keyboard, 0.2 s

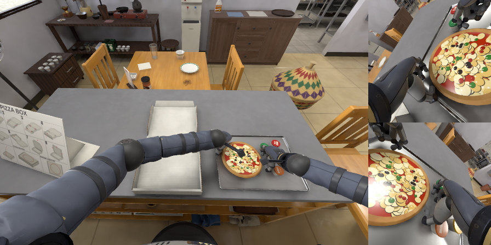R 379 668 313, 0 100 0, 9 0 100, 29, tips 16 17 107, 16 77 107, 6 44 74, -10 40 66, -21 39 59. L 195 667 385, 0 100 -1, -61 0 -79, 29, tips 16 -17 107, 16 -78 108, 6 -44 74, -10 -40 66, -21 -39 60. Base. Camera 679, 0 77 64, 100 0 0

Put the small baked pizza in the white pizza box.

R> a3 f9 L> d2 f9 s2 x1
